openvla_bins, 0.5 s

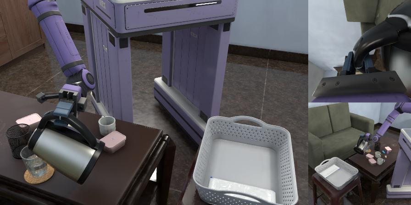R -262 42 855, -9 57 -82, -16 80 58, 24. Camera 1213, 0 -85 -53

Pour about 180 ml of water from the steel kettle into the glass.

129 129 128 129 126 129 0
